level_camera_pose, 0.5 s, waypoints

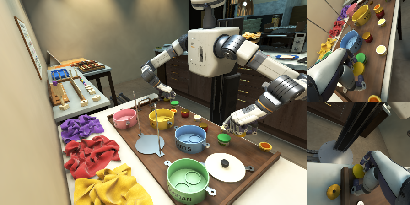R 40 479 998, 0 100 0, 100 0 5, 32, tips 16 15 108, 16 79 109, 6 44 74, -10 40 66, -22 39 59. L 291 421 516, 0 100 -1, 96 0 -26, 24, tips 16 -20 107, 16 -74 107, 6 -44 68, -10 -41 60, -21 -41 54. Base. Camera 488, -4 43 90, 99 10 0
R510620500500600500600500505032t500500500i500500500m500500500r500500500l500500500 L573605379500600499596500474024t500500500i500500500m500500500r500500500l500500500 B500500500

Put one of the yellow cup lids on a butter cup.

R510620499500600500600500505033t500499500l500500499 L569608402500600500589500455020t500498499i500503499r500500501l500501500
